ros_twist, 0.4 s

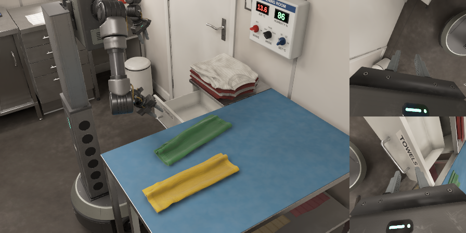R 259 -222 812, 67 -3 -74, 71 -28 65, 39. L 454 340 980, 26 0 -97, -91 -34 -24, 38. Base. Camera -402 -1751 1959, 36 73 -58, 88 -47 -4

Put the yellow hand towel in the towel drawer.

right_twist: {linear: {x: 0.017, y: -0.049, z: 0.080}, angular: {x: 0.27, y: 0.11, z: -0.53}}
right_gripper: {position: 0.043}
left_twist: {linear: {x: 0.000, y: 0.000, z: 0.000}, angular: {x: 0.00, y: 0.00, z: 0.00}}
left_gripper: {position: 0.038}
cmd_vel: {linear: {x: 0.000, y: 0.000}, angular: {z: 0.000}}
